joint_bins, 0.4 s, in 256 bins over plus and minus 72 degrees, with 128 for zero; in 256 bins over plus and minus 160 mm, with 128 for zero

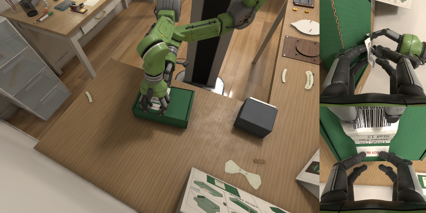R joints -7 15 36 54 141 114 58, 629 -140 892, 20 0 -98, -1 100 0, 29, tips 19 -23 146, 18 23 146, -18 23 146, -18 -23 146. L joints -59 3 16 70 86 72 63, 529 -141 913, 97 2 -26, 26 1 97, 18, tips 18 15 146, 18 -19 147, -18 -15 146, -18 15 147. Torso joints 751. Base. Camera 940 13 1463, -48 -20 -85, -30 95 -6

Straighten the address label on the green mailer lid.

128 128 128 128 128 128 128 67 127 127 128 128 128 129 128 128 128 128 128 128 121 121 131 135 125 138 123 32 128 128 128 128 130 128 128 128 128 128 128 128 128 128 128 128
